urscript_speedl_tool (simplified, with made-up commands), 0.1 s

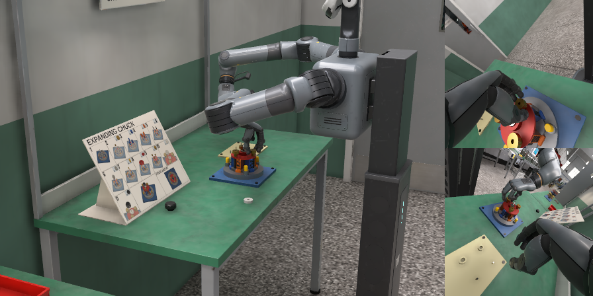R 28 641 2440, 0 100 0, -12 0 -99, 28, tips 17 25 123, 26 69 125, 6 70 124, -13 41 66. L 116 701 2169, 0 100 0, -77 0 -64, 28, tips 17 -24 124, 26 -69 125, 6 -69 125, -13 -40 66. Base. Camera 813, 0 31 95, 100 0 0

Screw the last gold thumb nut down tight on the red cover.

right: speedl(in_tool([0.000, 0.000, 0.000, 0.00, 0.00, 0.00]), a=5)
right: rq_move(180)
right: set_thumb([0.000, 0.000, 0.000])
right: set_index([0.000, 0.000, 0.000])
right: set_middle([0.000, 0.000, 0.000])
right: set_ring([0.000, 0.000, 0.000])
left: speedl(in_tool([0.006, 0.009, 0.000, -0.01, 0.00, -1.37]), a=5)
left: rq_move(180)
left: set_thumb([0.000, 0.000, 0.000])
left: set_index([0.000, 0.000, 0.000])
left: set_middle([0.000, 0.000, 0.000])
left: set_ring([0.000, 0.000, 0.000])
set_base([0.000, 0.000, 0.00])
